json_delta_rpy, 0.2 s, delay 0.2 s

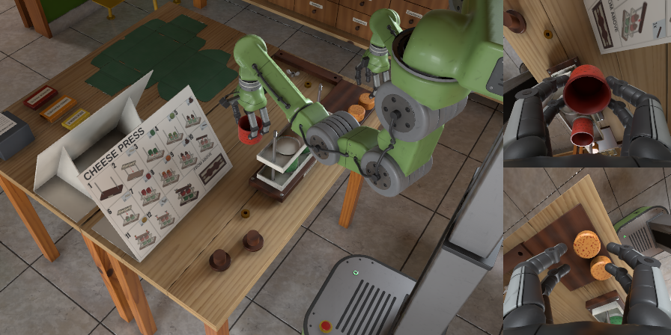R 342 -432 96, 0 -1 -100, -84 55 0, 58, tips 19 -37 147, 18 37 146, -18 37 146, -18 -36 146. L 522 39 211, 0 1 -100, 89 -46 0, 52, tips 19 34 146, 18 -34 146, -18 -35 146, -18 34 146. Base. Camera -14 878 1203, 35 -55 -76, -84 -54 0

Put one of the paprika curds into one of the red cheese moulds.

{"right": {"position": {"x": 0.0, "y": -0.3, "z": -0.2}}, "left": {"position": {"x": -30.4, "y": -19.1, "z": -6.1}, "rotation": {"roll": 0.2, "pitch": -0.1, "yaw": -2.3}, "grip": 0.29}}
